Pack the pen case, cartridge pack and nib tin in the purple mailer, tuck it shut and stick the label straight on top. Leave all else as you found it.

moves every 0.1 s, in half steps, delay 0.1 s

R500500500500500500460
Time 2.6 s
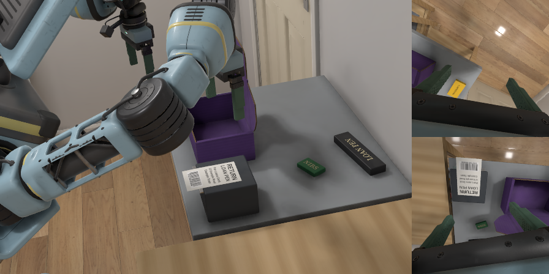C530 R493659549500600500455500589110e466623479 L439682652500600500455500589110e366639677

R500500500500514500460
R500500500500534500460
R500500500500560500472
R500500500500584500500
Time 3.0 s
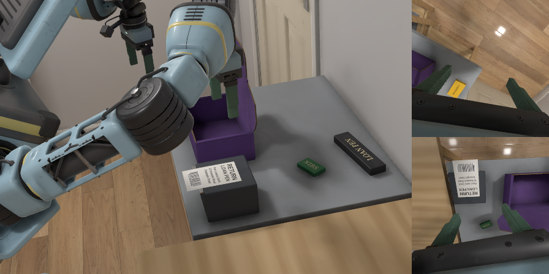C530 R493659549500600500472500596075e466623479 L439682652500600500455500589110e366639677

R500500500500600500500e492484499
R500500500500606500500
R500498500500604500500e490482499
R500500500500600500500
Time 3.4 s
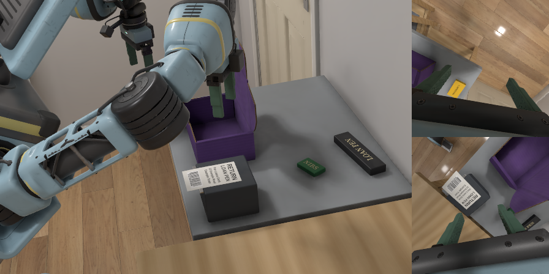C530 R493659549500600500544500590068e464620479 L439682652500600500455500589110e366640677

R500500500500586500500e501502498
R500502500500566500500
R500502500500542500500
R500498500500518500500
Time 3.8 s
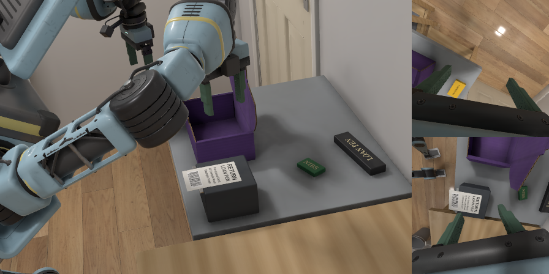C530 R493659549500600500586500551068e464619479 L439682652500600500455500589110e366639677

hold
R500500500
hold
B504501498
B514505493
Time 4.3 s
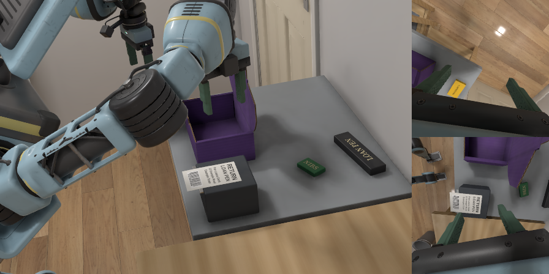C530 R493659549500600500588500548068e464619479 L439682652500600500455500590110e366639677

B528510487
B541515481
B550518477
B555519475
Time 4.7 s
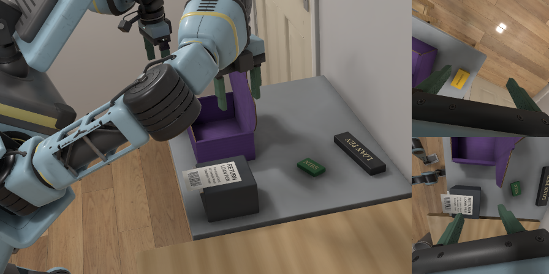C530 R503659553500600500590499544068e470619483 L453682658500600500459500591110e379639684

B556519474
B554518475
B547516478
B537512483
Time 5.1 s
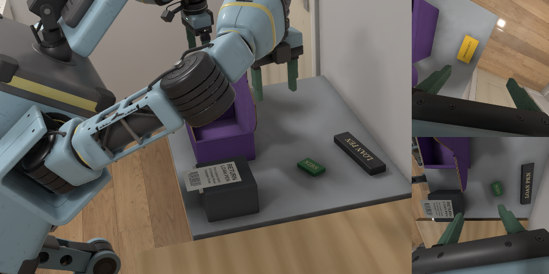C530 R522659559500600500593500537068e483619492 L481682667500600500466500594110e408639699

B523508488
B510504495
hold
hold
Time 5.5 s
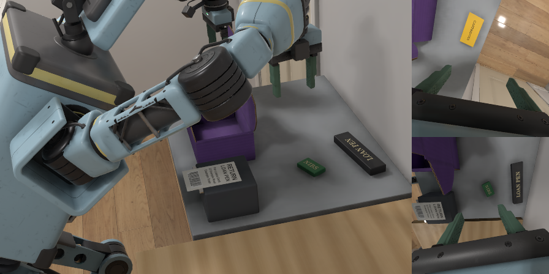C530 R529659560500600500594500534068e490619495 L491682670500600500469500595110e423639705

hold
hold
hold
hold
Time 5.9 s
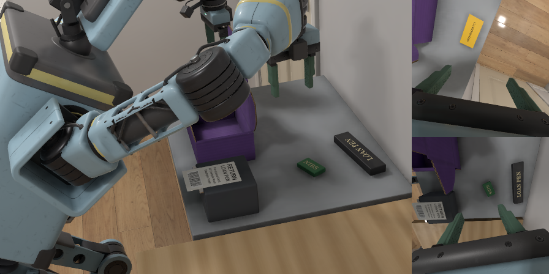C530 R529659560500600500594500534068e490619495 L490682670500600500469500595110e422639705

R505510504498500499500
R512524508495500496500
R522546516488498490500
R533564521484498484500
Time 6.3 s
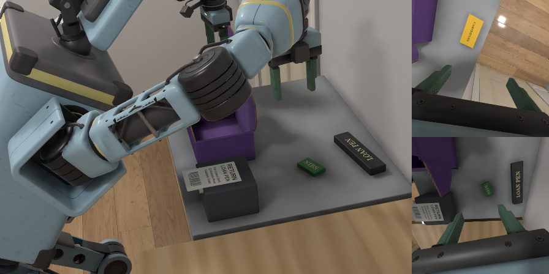C530 R531663561502600497594499534068e490620497 L490682670500600500469500595110e422639705

R540582527481496479500
R547594532479494474500
R550596533479492472500e518522562
R557590533481494475500
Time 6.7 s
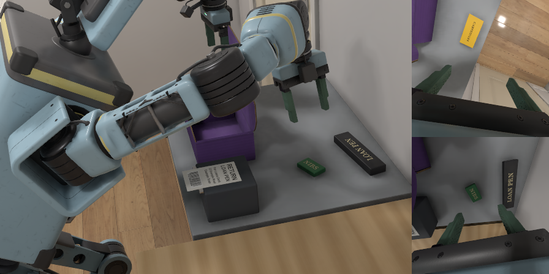C530 R540681567518597483592490539068e495624506 L490682670500600500469500595110e422639705

R566570531485498487500
R571546527490504499500
R565522521496508507500
R552504514498508512500
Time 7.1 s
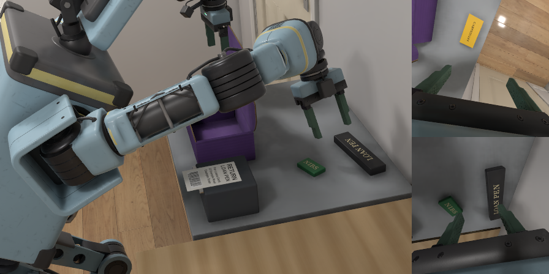C530 R554694573524593473591488540068e498632522 L490682670500600500469500595110e422639705

R543498510500508515500
R536502507500508513500
R529504507499508510500
R520510504500504506500
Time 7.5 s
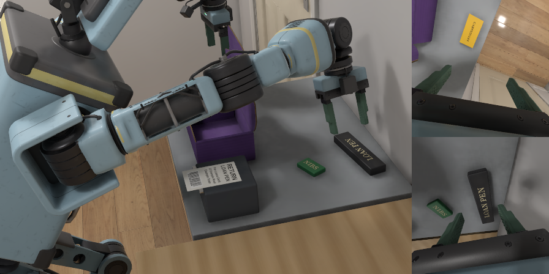C530 R563695575513595471594498534068e498641538 L490682670500600500469500595110e422639705

R510518503499502504500
R505516497
R502508501
hold
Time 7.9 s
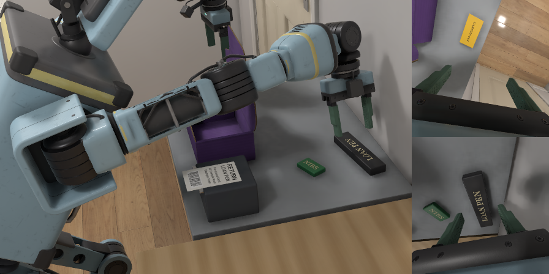C530 R565698575509595470595501532068e496647548 L490682670500600500469500595110e422639705

hold
R501502498
R501508498
R501518498
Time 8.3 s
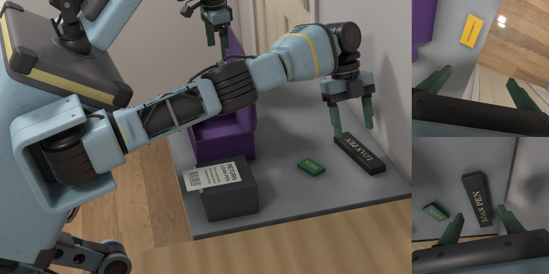C530 R565698575510595470595500532068e496647548 L490682670500600500469500595110e422639705

R501528498503500499500
R501534498503498499500
R499534497
R499532497
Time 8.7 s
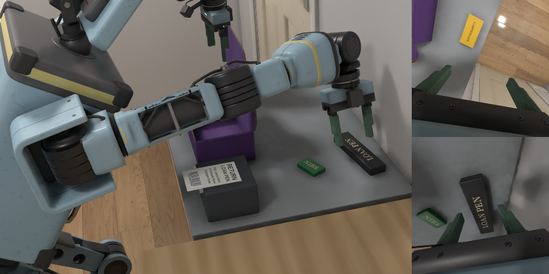C530 R565704575511595471594499533068e497649544 L490682670500600500469500595110e422639705

R500526500
R500520500500500500468
R500512500
R500506500
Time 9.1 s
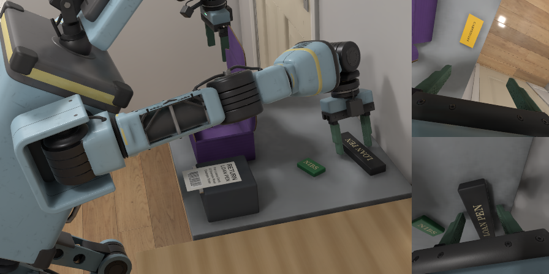C530 R565710575511595471594499533056e498651543 L490682670500600500469500595110e422639705

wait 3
R500502500500500500496
hold
hold
R500488500
R497472497500502500500
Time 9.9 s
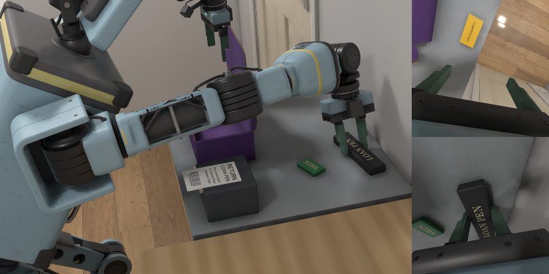C530 R565710575511595471594499533040e498652543 L490682670500600500469500595110e422639705

R486448485501504498500
R469434471499506497500
R457432457499506497500
R449438448499506497500e498430407
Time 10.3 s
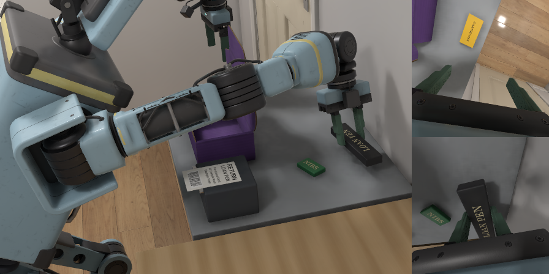C530 R561700572511595471595498531040e499643535 L490682670500600500469500595110e422639705

R443446434499506496500e490432394
R438452419501508496500
R429458414503508497500
R415466423505506497500
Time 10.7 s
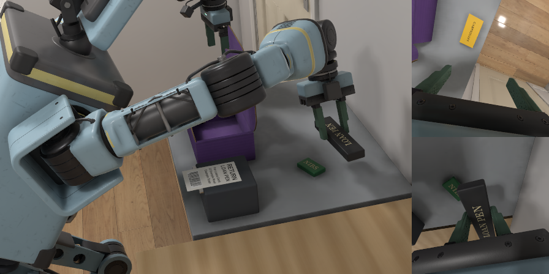C530 R549689558513595470596495527040e497629512 L490682670500600500469500595110e422639705

R402472437507502498500e469492385
R393472453509502499500
R389472467509502499500
R386472483509500499500e474508435
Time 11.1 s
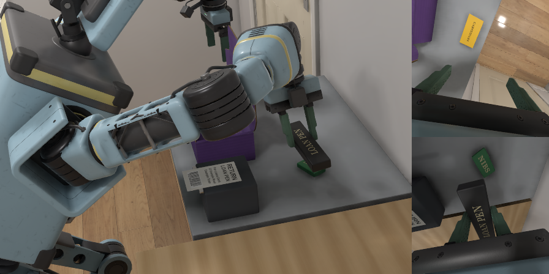C530 R529682545515596475597491524040e490626488 L490682670500600500469500595110e422640705

R386476503508500501500
R389482526506500502500e499500497
R401488555e516492541
R420496581498502506500e527480580
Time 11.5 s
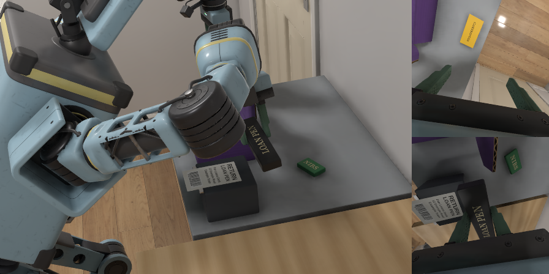C530 R505677545517597481597488523040e487626479 L490682669500600500469500595110e422639705

R434502601496502507500e528470610
R450508610496502505500e523474625
R462512614494502505500e517484631
R470514614494504506500e508492635
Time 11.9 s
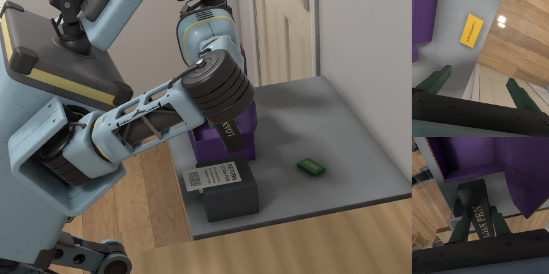C530 R490677565513597479597492522040e492621501 L490682670500600500469500595110e422639705

R476516616494504506500
R478520617492504504500
R480524609492504504500
R484526596494504505500e476510603
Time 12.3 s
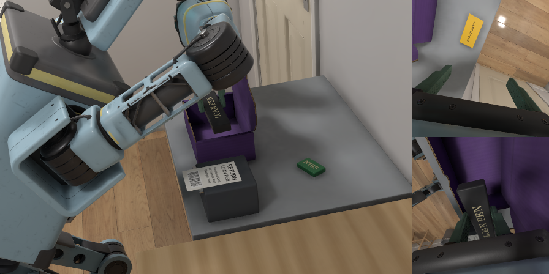C530 R485681590508596473598497519040e493621530 L490682670500600500469500595110e422639705

R490526570497504503500e476506574
R497526537
R500520513500502500500
R501508503
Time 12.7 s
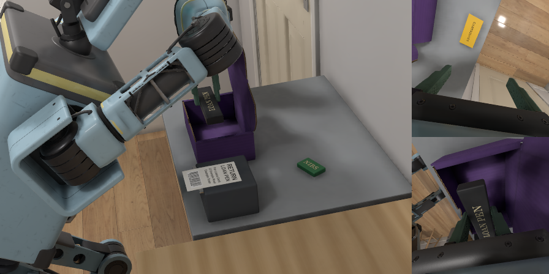C530 R482686606505595469599500517040e489624547 L490682670500600500469500595110e422639705

hold
R500500500
hold
R499504502
R499512504500498500500
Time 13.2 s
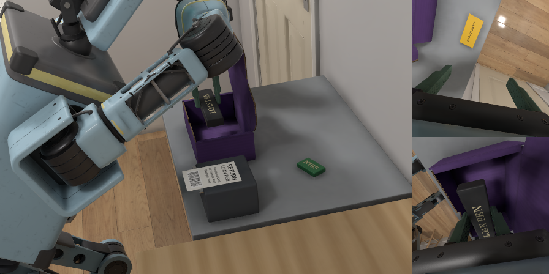C530 R482687606505595469599500516040e489624547 L490682670500600500469500595110e422639705

R499526504
R499542502
R500552500
R500554500
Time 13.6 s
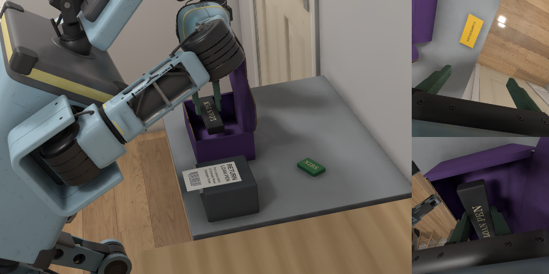C530 R482694607505595469599500517040e490627549 L490682670500600500469500595110e422639705

R500552500
R500546500
R500538500
R498528499
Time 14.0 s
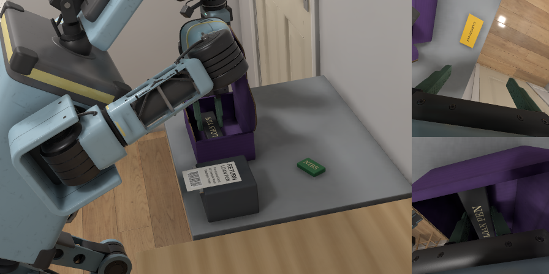C530 R482705607505595469599500517040e491633550 L490682670500600500469500595110e422639705

R500518500
R500510500
R500504500500500500510
hold
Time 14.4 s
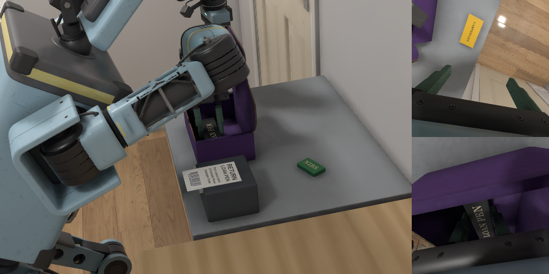C530 R482709607505595469599500517040e492636551 L490682670500600500469500595110e422639705

hold
hold
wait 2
R500488500 L492504493500504500460
R500470500e495480496 L480512483501510498500
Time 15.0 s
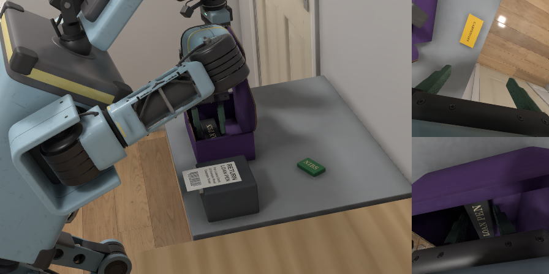C530 R482709607505595469599500517050e492636551 L490682669500600500469500595110e422639705

R499442497502500501500e493464487 L462522467499520496500
R496422492504498501500e495458477 L446532453499526496500
R489424475504498501500e497454463 L443538448501524498500
R480438456504498501515 L451542451501518498500
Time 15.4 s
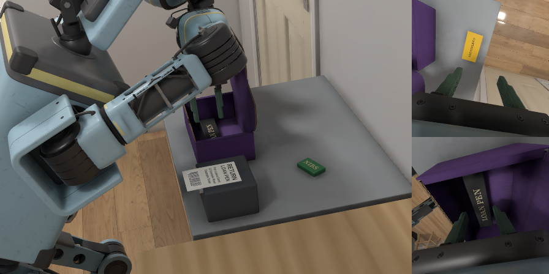C530 R481695606505596471598500518050e491629548 L481688662503600500484500599070e418641708

R471462428504498499500 L475542461499508502500
R466486403506500500500 L496542472500500506500
R475496387508498502500 L505538483500498506500
R491496382509494505500 L504530493
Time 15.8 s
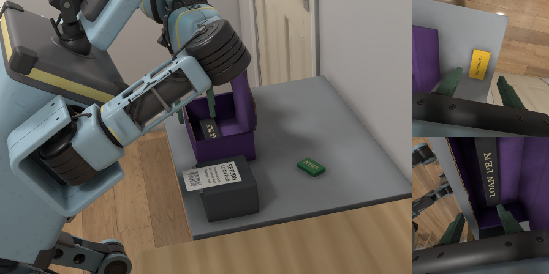C530 R475689589506597476598499519065e492622532 L476697654501600500489500599070e419645708

R515488387512490508500e506508351 L500516500
R540482395515486511500e494520341 L499506502
R560478404517484507500
R574474412516486503500
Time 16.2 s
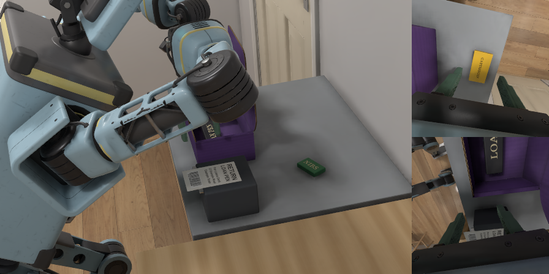C530 R480685565502599487596502528065e493623501 L477700654500600500489500599070e421647708

R586476420518490497500
R596480430519490493500e461538399
R606492450517490493500e471534432
R613502475514488496500e491530470
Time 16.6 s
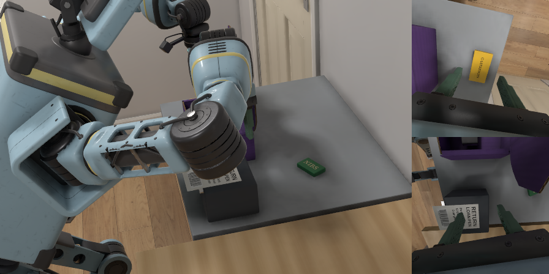C530 R498681548505600501593495536065e486632474 L477700654500600500489500599070e421647708

R616516505510486501500e515524511
R612528531506484506500e535518547
R601540553505482510500e547516571
R589548564505482512500e548514587
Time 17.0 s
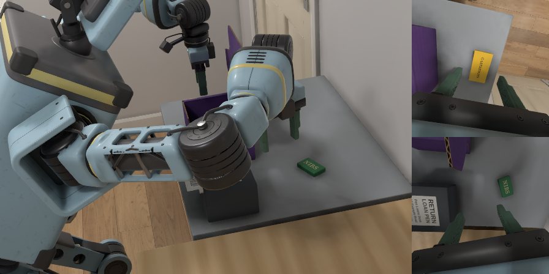C530 R523685549502600508589495545065e488638474 L477700654500600500489500599070e421647708

R573554567503484511500e545522590
R552556561504488508500e533526574 L500500500
R529548541505492504500e521528545
R509536518503496503500e509522518
